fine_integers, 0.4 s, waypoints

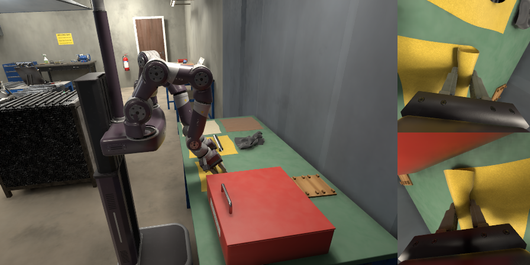R 394 -193 29, 57 -1 -82, -82 2 -57, 31. L 396 -73 30, 57 -1 -82, 82 -1 57, 31. Base. Camera 182 -1056 631, 12 91 -40, 99 -14 -4
39442,-19271,2924,-18579,18927,-5910,3123,39602,-7297,2951,18902,18580,5774,3086,0,0,0

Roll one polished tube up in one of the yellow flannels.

40807,-19321,2866,-19108,19400,-5246,2115,40915,-7218,2735,19375,19028,5230,0,26,-75,-5
